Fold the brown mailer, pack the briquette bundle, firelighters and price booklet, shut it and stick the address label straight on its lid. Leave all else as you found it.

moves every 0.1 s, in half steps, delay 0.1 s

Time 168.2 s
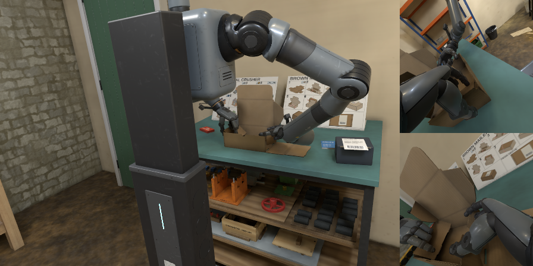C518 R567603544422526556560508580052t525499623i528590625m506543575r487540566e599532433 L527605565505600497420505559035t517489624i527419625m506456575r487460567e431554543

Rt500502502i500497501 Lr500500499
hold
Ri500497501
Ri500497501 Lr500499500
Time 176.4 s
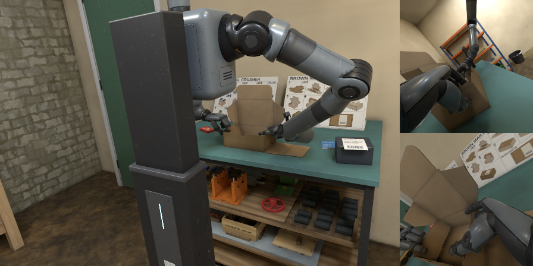C518 R567603545421528555560511579057t525498624i528599625m506543575r487540566e599531432 L523605567543585471429552548003t515465622i525436625m506455563r486457556e427558535

Ri499497501 L500522500t500496499i499514495
L500528498i499513495
Ri499497501 L502532498501502504500t503494499i499512496
R502504502 L503534497504502509500
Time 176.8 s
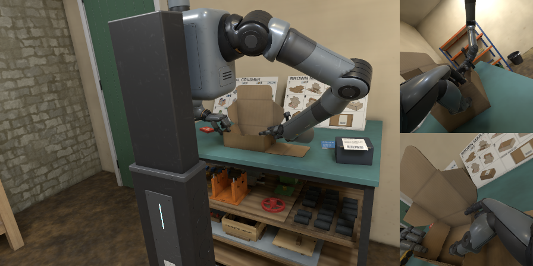C518 R568603545422528555560511579055t525498624i528596626m506543575r487540566e600531432 L523605567544585470431553549004t515466622i525436625m506454563r486457556e428557536

L503534497505500513500t502495499i499512496
R505502505500500502500i500503499 L503536497505500515500i499511496
Ri501507498 L503538497505500515500
Ri501507498 L503538497504502517500
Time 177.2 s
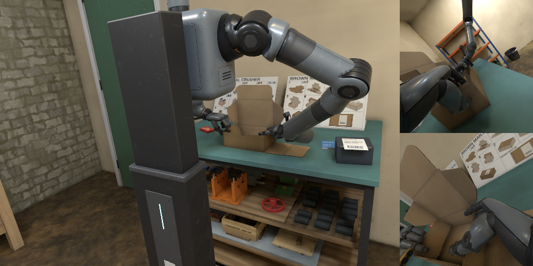C518 R567603544421528555560511579055t525498624i528595626m506543575r487540566e600531433 L523605567540588475428547552004t516465622i525436625m506454562r486457556e427557536

Ri500506498 L503538497504500517500t501496499i499510497
Ri500502499 L503540497503500515500
Ri500497501 L502540498501500513500
L502538498499500512500
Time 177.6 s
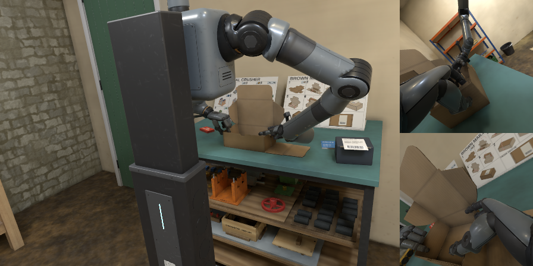C518 R567603544421527555560511579058t525498624i529602624m506543575r487540566e600531433 L523605567533592480425538554001t516465622i525441623m506454562r486457556e426556537

hold
Ri499497501
L500532498497500505500
Ri500499500 L500532500
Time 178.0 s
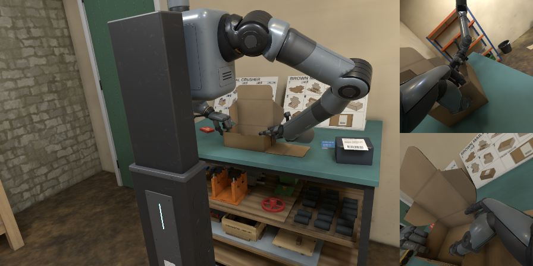C518 R568603544421527555560511579056t525498624i528598626m506543575r487540566e600531432 L523606567530594482424535555001t516465622i524442623m506453562r486457556e426556537

Ri500503499 Li500503499
hold
Rt492506500i500498499 L498526500t501498500i500502500m500501501
Rt492511500i499491500 L496512499500498502500t500501500i500501500m500500501
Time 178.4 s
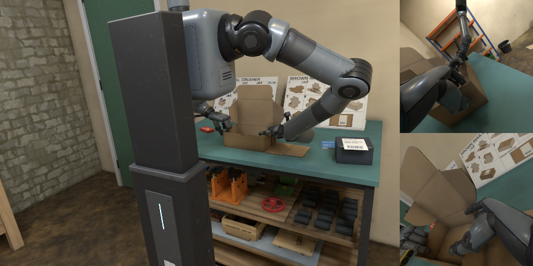C518 R568603544421527555560512579057t525498624i528599625m506543575r487540566e600531432 L523606567530594482424535555001t516465622i525442623m506453562r486457556e426556537

Ri499489500 L496504499500498500500i500499500
Rt497504500i499490500 L496500499t500502500i500499500
Rt498504500i500497500 L496496499t500502500i500498499
R498504500i500497500 L498494500t500504500i500497499
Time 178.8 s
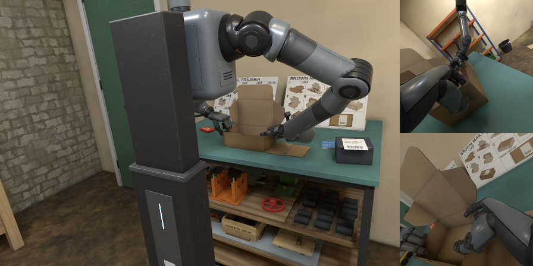C518 R568603545421527556560512579042t518507624i527588625m506543575r487540566e600531432 L523606567530594482424535554003t516466622i525440624m506453563r486457556e425556536

Rt499499500i500501500 L500476498505498507500t500511501i501489500m500501504r500502504
Rt499504500i500494500m500500499 L501446496511494523500t500513502i501486502m500502507r500503506
Rt499511499i499488499m500500497r500500497 L508436490514486532500i501489502m500501506r500502507
Rt499515499i499485499 L523450487512474529500t501506501m500501507r500501506
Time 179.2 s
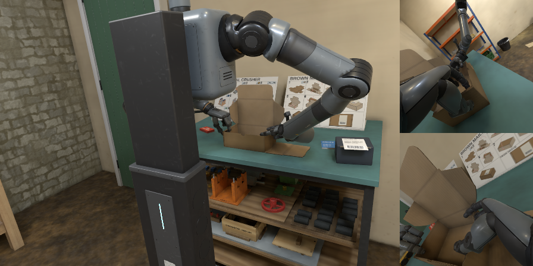C518 R568603545421527555560512579041t518507624i527586625m506543575r487540566e600531432 L522600566523596486420527554017t516476623i526430624m506455567r487459560e422555538

R498500498t499516498i499486498m500500497r500500497 L540472484509460524500r500500504
R496494499502498498500t499506499i500495499m500500497r500500497 L550490484506450520500m500501504r500500503
R504486493503498497500t499499500i500502500m500500497r500500497 L554500487504444517500t500501500e537528471
R516480483505498497500t499488501i501511501m500500504r500500504 L549508490505442513500e543532460
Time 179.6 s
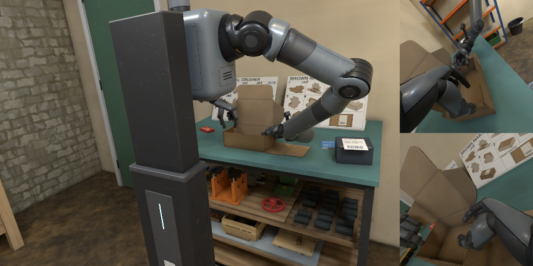C518 R567602545421527555560511580017t518523622i526569624m506544571r487540563e600531432 L529593563506600497405507531025t517481624i526425625m506456574r487460566e425555538

R529478467t499487501i501512501 L542518493504442509500m500500501
R542482458502500498500 L535530497503442505500
R559482451500500492500t500496500 L529538500502444502500
R579474447496500479500 L524542503500450500500
